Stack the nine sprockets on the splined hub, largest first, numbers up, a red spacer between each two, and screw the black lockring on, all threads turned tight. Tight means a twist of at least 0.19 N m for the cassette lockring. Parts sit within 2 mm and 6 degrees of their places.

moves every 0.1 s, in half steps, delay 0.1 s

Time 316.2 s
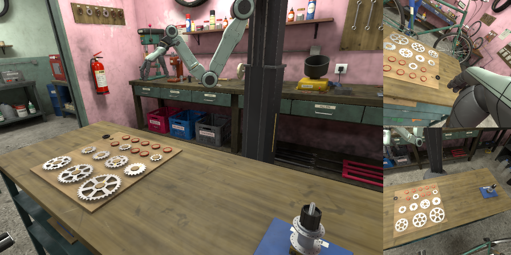C522 R449539552500600500414500449115t519487648i527625649m505626650r484626645e526549570

hold
B502500503
B505500509
B511500519
B516500529
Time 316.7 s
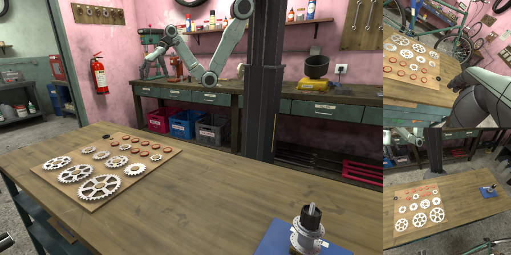C522 R449539550500600500414500448115t519487648i527625649m505626650r484626645e525549569

R497502495 B521501537
B526501544
R501500497 B530501550
R501500497 B533502556
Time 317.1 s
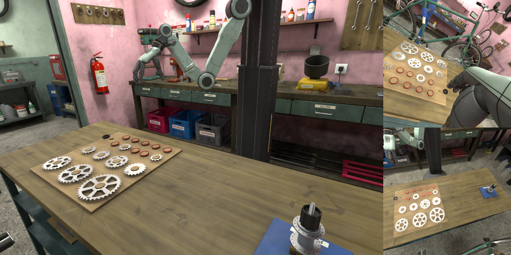C522 R445539526500600500422500438115t519487648i527625649m505626650r484626645e519549557

B535502560
B536502561
B537502563
B537502564
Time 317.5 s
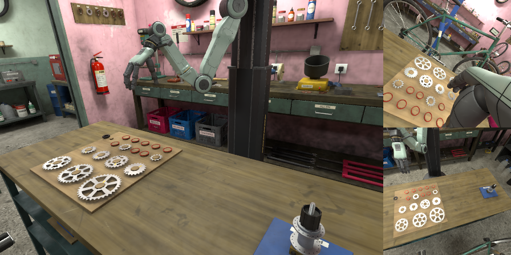C522 R444539490500600500435500424115t519487648i527625649m505626650r484626645e512549536

B536502562
B534502559
B532502554
B529502549
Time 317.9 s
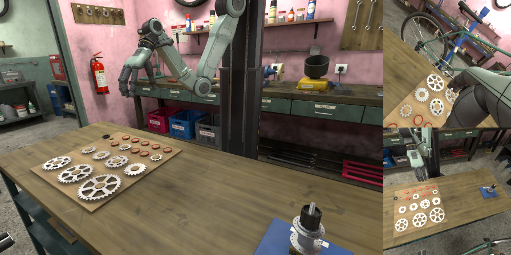C522 R451539455500600500450500413115t519487648i527625649m505626650r484626645e509549512

B525501542
B520501534
B515501526
R501498504 B511501518
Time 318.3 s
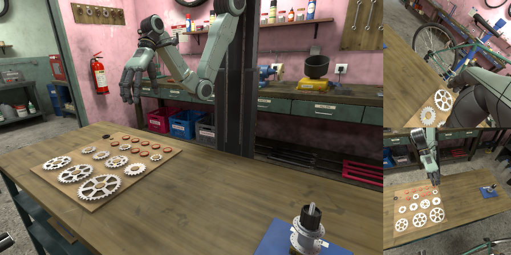C522 R459539433500600500461500408115t519487648i527625649m505626650r484626645e509549495

R499498506 B505501508
hold
hold
hold
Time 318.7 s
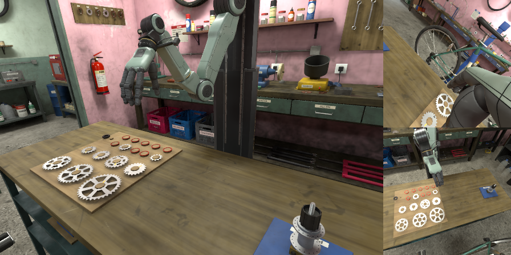C522 R460539430500600500463500407115t519487648i527625649m505626650r484626645e509549491

hold
hold
hold
hold
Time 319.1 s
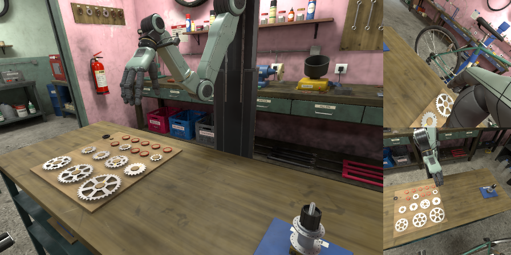C522 R460539430500600500463500407115t519487648i527625649m505626650r484626645e509549492

B500500500
Ri499500500m500497500
Ri497500500m500477497r500485501
Ri495500500m501444479r500454492
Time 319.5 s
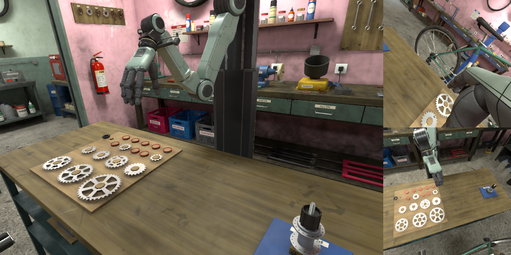C522 R460539430500600500463500407115t519487648i527625649m505623650r484626646e510549492

Ri494500499m502436451r502429461
Rm502457447r503442442
Rm502484465r503473450
Rm501497487
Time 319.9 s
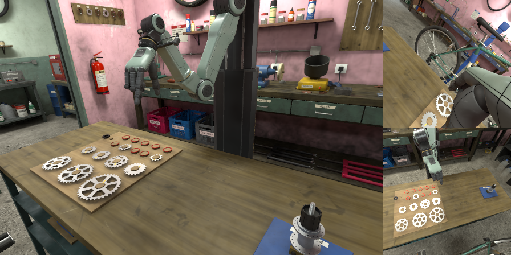C522 R460539430500600500463500407081t519487647i520621650m507554597r486549598e510549492

Rm500499496r500499492
Rt500501500i499501500m500500498r500501495
R491500494t500504501i499497500r500501496
R480500485t500507501i500494500
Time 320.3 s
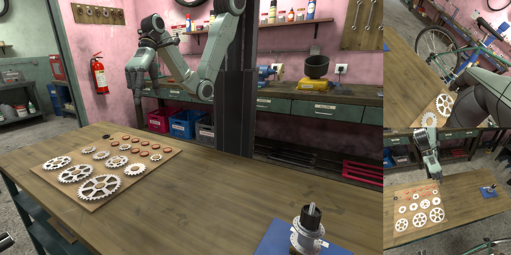C522 R460539430500600500463500407079t520488648i520620650m508553590r487548581e510549492

R462506470500504500500t500509501i500491500
R445516455500510500500t500510501i500491500
R431528446498514501500t500510500i500490500
R425540440497518502500t500511500i500490497
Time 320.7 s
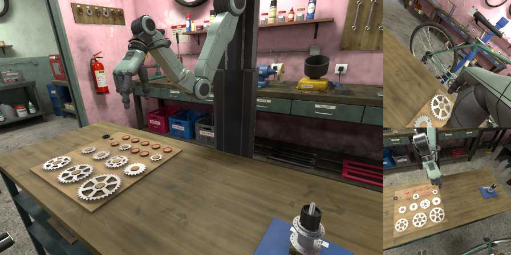C522 R452541424501600500460501408065t520498649i520610650m508553590r487548580e506546488

R425546440498520501500t500510499i500489491
R424548438499522503500t500508497i501490486
R424552438498522504500t500509490i500496492
R425554440496522505500t501510483i501497492
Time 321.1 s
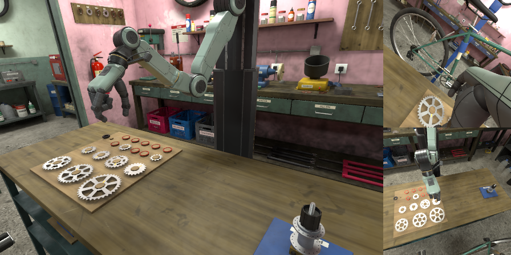C522 R433552409501600500445501416042t520512647i520593638m508553590r487548580e501542483

R432554447496518505500t501511491i500497500
R442556455497516502500t499497502i500500498
R462550470497512502500t500499499i501499496
R484538487498506504500t500503497i500497499
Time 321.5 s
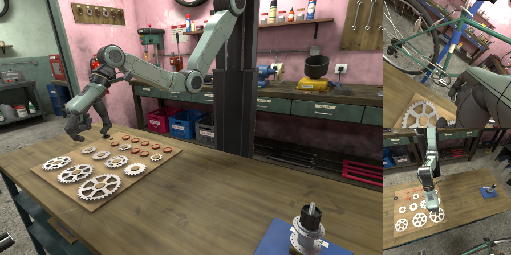C522 R420563399501600500436500423032t521521637i521591636m508553590r487548580e497536477

R496524498498504504500t501515495i502488499m500500497r500500497
Rt500500497i500500498m500499500r500500499
Rt500498500i500501499m500499500
Rt501496496i500503497m500500502r500500502
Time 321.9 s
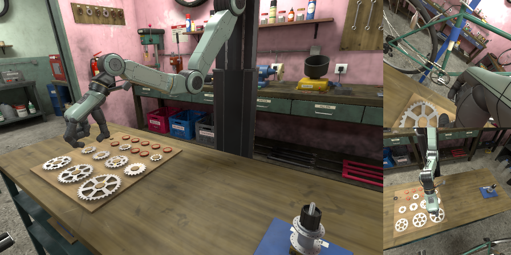C522 R418568397499600498433498425024t521526633i522586632m508552589r487548578e497537477

Rt501498497i500503500
R500506500t500498497
R500516500e500516500
R500530500i500501500e499534498
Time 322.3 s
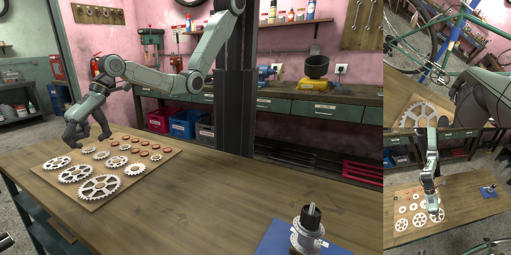C522 R418569397499600498433498425029t522523630i522590632m508552590r487548580e498537477

R500542500e500544500
R500550500e501544502
R500550500e501542502
R500542500e500540500
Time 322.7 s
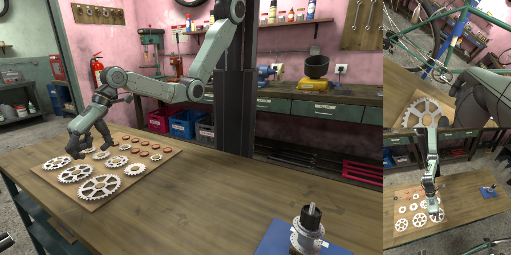C522 R418579397499600498433498425031t521522630i522591632m508552590r487548580e498545477

R500538500e500540500
R500540500e500540500
R502538499e500540500
R502540499e500540500
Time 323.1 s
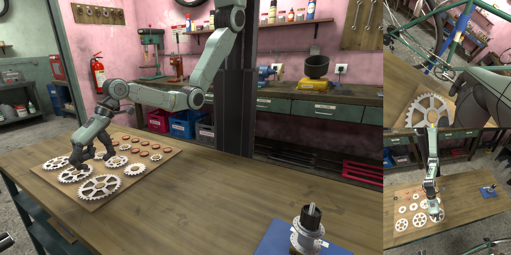C522 R418589397499600498433498425031t521522630i522591632m508552590r487548580e498554477

R500538500e500540500
R500538500e500540500
R500530500e497538499
R500516500e496526498
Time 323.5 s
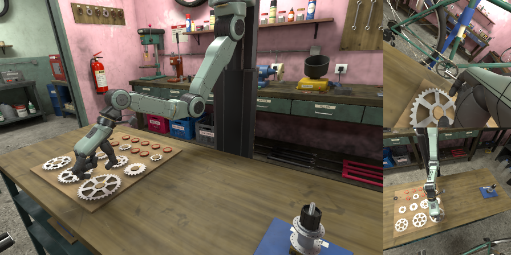C522 R418597397499600498433498425031t521522630i522591632m508552590r487548580e498563477

hold
hold
hold
hold
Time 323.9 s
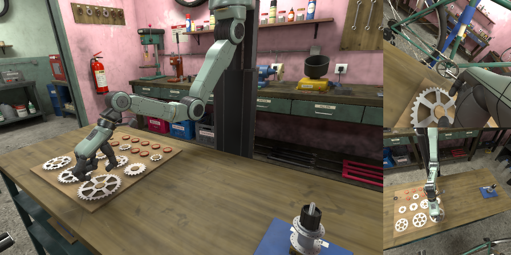C522 R418598397499600498433498425031t521522630i522591632m508552590r487548580e497567477

hold
R498508501
R494514502
R491524501
R491534501
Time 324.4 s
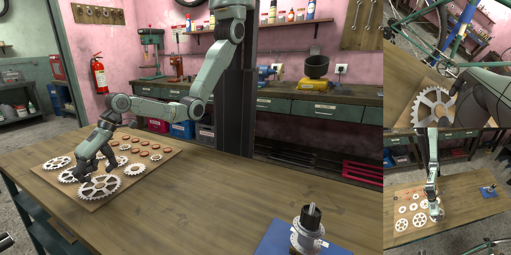C522 R417600397499600498433498425031t521522630i522591632m508552590r487548580e497567477

R496540501
R498538501
R500526500
R500516500
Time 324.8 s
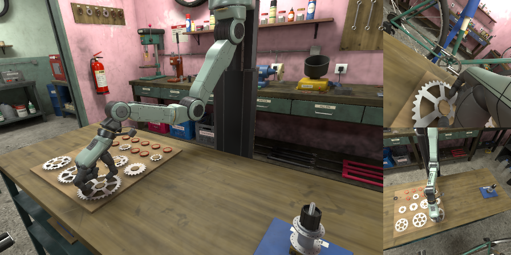C522 R416608397499600499433498425031t521522630i522591632m508552590r487548580e498567478

hold
hold
hold
Rt500504499i500497499
Rt501505499i501495499
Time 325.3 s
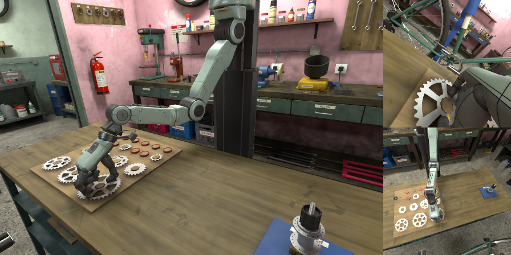C522 R416610397499600498433498425031t521522630i522591632m508552590r487548580e498568478

hold
Rt500498501i500502500
Rt500501500i500499499m500500498r500500499
Rm500500496r500500497
Rt500505498i500495498r500500496
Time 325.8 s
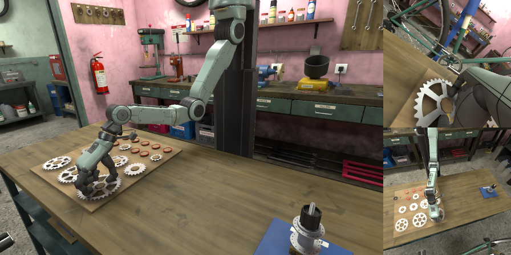C522 R416610397499600498433498426027t522524629i522588631m508552589r487548579e498568478

Rm500500496r500500496
Rm500500497
Rm500500497r500501498
Rt501503500r500501498
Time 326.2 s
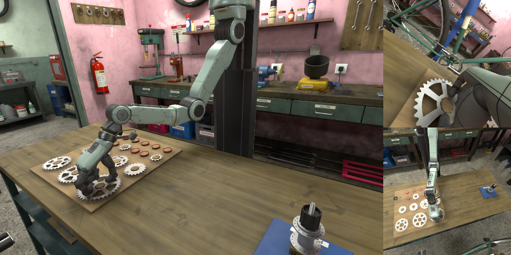C522 R416610397499600498433498425025t522526628i522587630m508553584r487549575e498568478

R500498500
R500490500
R502476499
R505458497500502500500
R525448487500504500500
